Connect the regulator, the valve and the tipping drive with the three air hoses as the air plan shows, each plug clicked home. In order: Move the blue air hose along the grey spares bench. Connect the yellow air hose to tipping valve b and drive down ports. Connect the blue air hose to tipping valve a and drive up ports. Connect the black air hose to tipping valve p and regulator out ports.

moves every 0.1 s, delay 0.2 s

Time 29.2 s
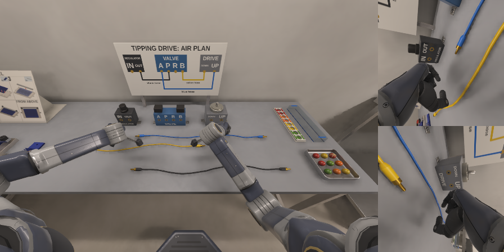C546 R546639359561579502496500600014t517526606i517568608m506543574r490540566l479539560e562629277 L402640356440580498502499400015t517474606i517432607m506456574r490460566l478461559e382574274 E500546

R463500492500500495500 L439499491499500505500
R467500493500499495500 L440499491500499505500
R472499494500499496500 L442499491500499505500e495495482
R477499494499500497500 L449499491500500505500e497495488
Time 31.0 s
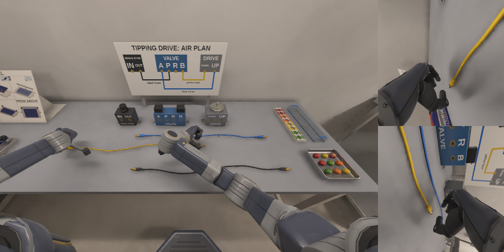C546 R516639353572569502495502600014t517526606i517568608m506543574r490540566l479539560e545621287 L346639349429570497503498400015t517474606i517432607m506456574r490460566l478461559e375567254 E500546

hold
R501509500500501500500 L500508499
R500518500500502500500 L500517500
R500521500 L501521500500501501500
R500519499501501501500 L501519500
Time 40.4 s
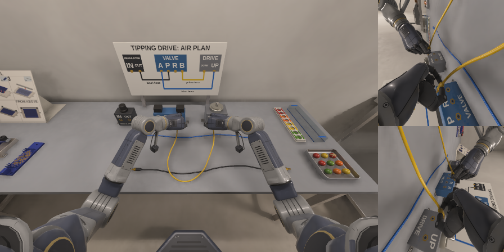C546 R533628375502565576400500503003t517534606i518559608m506546562r490543555l478542550e582625272 L487628374498565576400499498002t518465607i519441608m507455562r489457555l478458550e429627276 E500546

Lt501491495i501509495
Lt501492495i501508495
R499500499
hold
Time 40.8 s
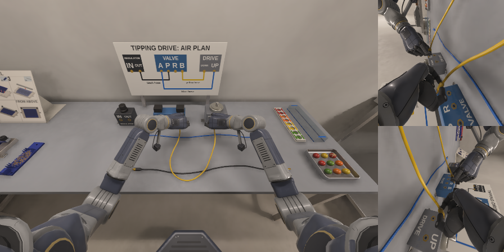C546 R533629375500565576400500500003t517534606i518559608m506546562r490543555l478542550e583624273 L489629375500565576400500500002t518465607i518441608m507455562r489457555l478458550e429625278 E500546

hold
R498500499 L498500499
hold
hold
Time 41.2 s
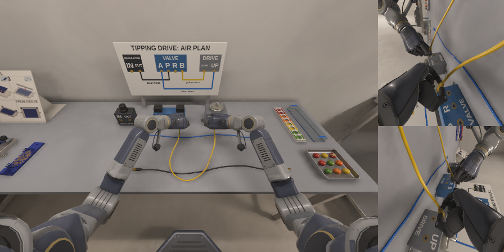C546 R533629376500565576400500500003t517534606i518559608m506546562r490543555l478542550e583624273 L489629375500565576400500500003t518466606i518442607m507455562r489457555l478458550e429625278 E500546

hold
R500503501497500500500 L500503501497501500500
R499507503495500500500t500506497i501494497l500500501 L500507503493501500500t500493497i501506497
R499512506493499500500t500505497 L499511505489502500500t500494497
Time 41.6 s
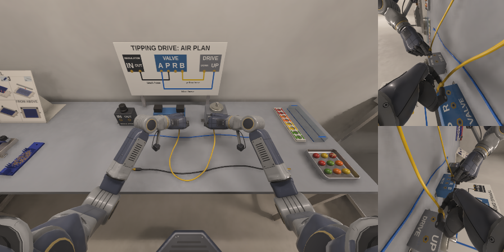C546 R533630376500565576400500500003t517534606i518559608m506546562r490543555l478542550e583624273 L488629375500566575400500500002t518466606i518442607m507455562r489457555l478458550e429626278 E500546

R498514507492499500500i501495497 L499514506486502500500i501505498
R499514508492500500500t500504498l501500500 L499514507486502501500t500495498
R498512509493500500500i501495498 L499512507488502501500i501504498
R499508509495499500500i501496498 L499508509491502500500
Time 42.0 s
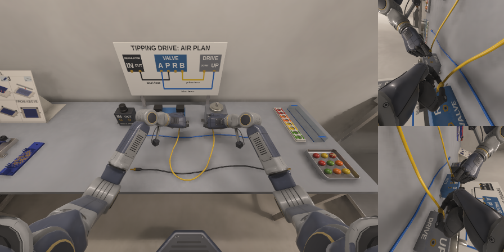C546 R532635378499573568400500499003t517534606i518559607m506546562r490543555l477542551e583621278 L488635377502578563400500502003t518466606i518442607m507455562r489457555l478458550e429621284 E500546

R499503508 L499504509495501500500
R500500505m500499501 L500501505498500500500
R500499501r500500501 Lm500500501r500500501l500500501
hold
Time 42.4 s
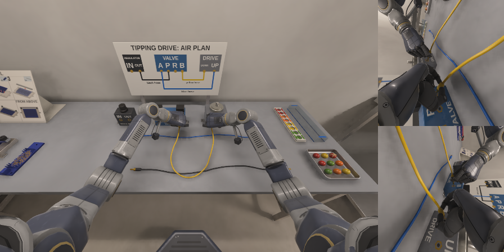C546 R532639382498577563400500498003t517534606i519559608m506546562r490543555l478542551e582618283 L488639381502585553400500505003t518466606i519442608m507455562r489457555l478458550e430616291 E500546

hold
L499499499
hold
hold
R501499498
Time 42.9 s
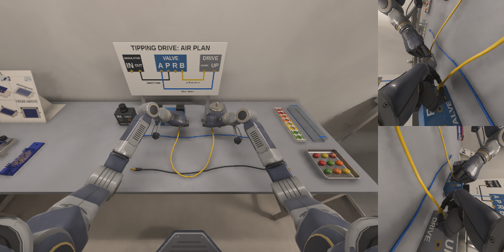C546 R532639382498577563400500498003t517534606i519559608m506545563r490543556l478542551e582617283 L488639381502585553400500504003t518466606i519441608m507455563r490457556l478458551e430615291 E500546

hold
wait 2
R500499501500501500500 L500500501499498500500
R500499504500502500500 L501500503499496500500
R500499505 L501499505499497500500
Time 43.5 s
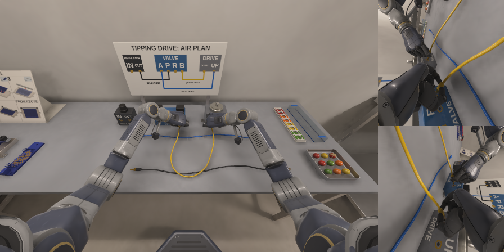C546 R532639382498577563400499498003t517534606i519559608m506545563r490543556l478542551e582618283 L488639381502585553400500504003t518466606i519441608m507455563r490457556l478458551e430615292 E500546

R500499504 L500499504
R500499503 L500499504
R499499503 L500499504
hold
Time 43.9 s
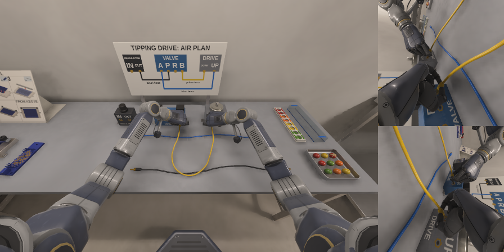C546 R532639384499577563400499500003t517534606i519559608m506545563r490543556l478542551e582617285 L488639383500586552400500501003t518466606i519441608m507455563r490457556l478458551e431614293 E500546

R500499502
R500499501t501505498i501495497
Rt501506497i501494497 L499500500
Rt501507497i501493497 Lt501495498i501505497
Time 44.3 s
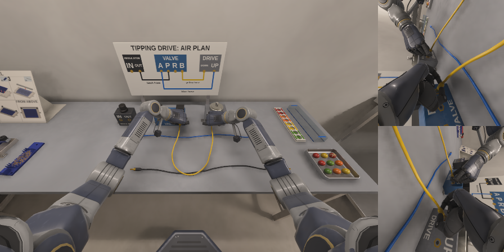C546 R532639386499577563400499500003t517534606i519559607m506545563r490543556l478542551e581616286 L488639385500586552400500501003t517466606i519441608m507455563r490457556l478458551e432613294 E500546

Rt500509496i501492496 Lt501492496i501508496
R501498499t501515492i502487492m500500501l500499501 L499499499t502487493i502512493m500500501r500501501l501501501
R502498499t502521488i504482488 L499498499501500500500t503481489i504518489
R502498500t502520488m500501500 Lt503478486i504520486r500500499l501500500
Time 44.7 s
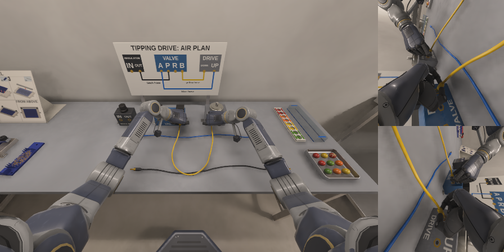C546 R532639386499577563400499500003t518534606i519558607m506545563r490543556l478542551e581616286 L488639385500586552400500501003t518466606i519441608m507455563r490457556l478458551e432613294 E500546

R500498502t502520488r500500499l501501499 L498499502502500500500m500500499r500499499
R500498504t504522486i503481487m500500499 L498499504
R501499506 L498499505
R502500509 L498499507t503479487r500500499
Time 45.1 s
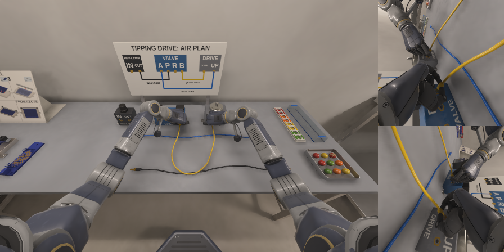C546 R533638386499578563400499499003t517534607i519558607m506545563r490543556l478541552e581616286 L488639385500585553400500501002t518465606i519441608m507455564r490457557l478458552e431614294 E500546

R502499510 L499499508
hold
R502500505 L498499504
hold
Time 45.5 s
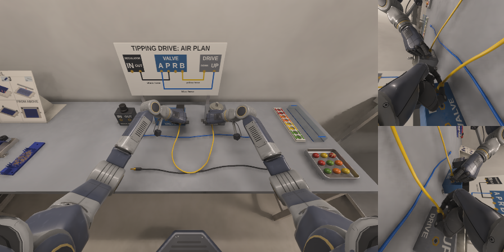C546 R532638388499578563400499499002t519534607i519558607m506545563r490543556l478542551e581614289 L488639387501585553400500501002t518465606i519441608m507455563r490457556l478458551e432612296 E500546

hold
hold
R502500503t500517490i502485492 L498499502t502483491i502516490
R502500501t500506497i501495498 L498499500t501494497i501506497
R502500499t500499500i499500500 L498499499t500501500i500499500
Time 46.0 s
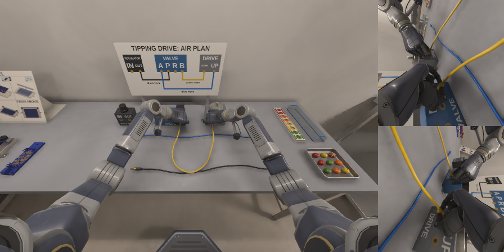C546 R532638389499578563400499499002t519534607i519558607m506545563r490543556l478542551e581614289 L488639387501585553400500501002t518465606i519441608m507455563r490457556l478458551e432612296 E500546

R501500497t500497500i498502499 L498500497t500503500i500498500
R500501492t500495501i499503499 L499501493503499500500t500504501i499497500
R499503487498500500500t500495502i500503500 L500502489505499500500t500505501i499497500
R499503485t500498500 L500502488506499500500t500503500e494512486
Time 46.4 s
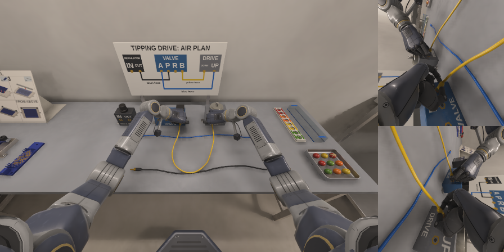C546 R533638388499577564400499500004t519533606i519559607m506545563r490543556l478542551e581615287 L488639386500584554400500501004t518466606i520439608m507455563r490457556l478458551e432613294 E500546

R499502488498500500500i499502500m500499504r500499504l500498503 L501502489506500500500m500501503r500501502l500501501
R499501493t499500499m500499506 L500502494504500500500t499500499m500501506r500501504l501503503
Ri499502500m500500507r500498507l501498506 Li499500500r500503505l501502505
Rt499500500i500501501m500500506l500500504 Lm500500506r500501506l500501503
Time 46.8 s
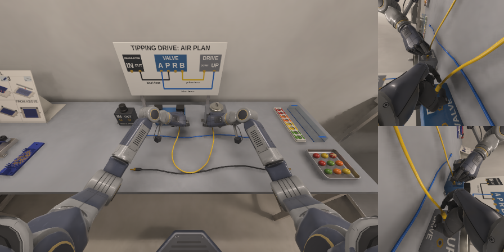C546 R533640383499579562400499500009t519529607i518562607m506545563r490543556l478542551e582617284 L488639382500580561400500500009t518470607i519436608m507455563r490457556l478459551e430618288 E500546

Rt499505500i500497501m500500506r500499506l501499506 Lt500496500i500505499m500500506r500501506l500500506
Ri500496501 Lt500495500r500500505l500500504
Ri500495500 Li501505500
Rt500503500i501495500 Li500505500
